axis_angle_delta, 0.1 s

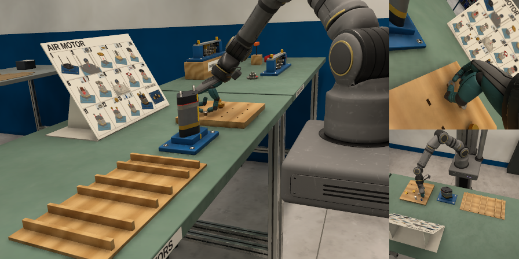R 495 -224 22, 1 0 -100, 94 35 1, 6, tips 15 25 91, 15 50 92, 5 37 57. Base. Camera 50 783 306, 41 -86 -29, -91 -42 -5

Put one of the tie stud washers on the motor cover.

position: 0.0 0.0 0.2; gripper: 0.0; thumb: 0.1 0.3 -0.1; index: 0.0 -0.4 -0.2; middle: 0.0 0.0 -0.2
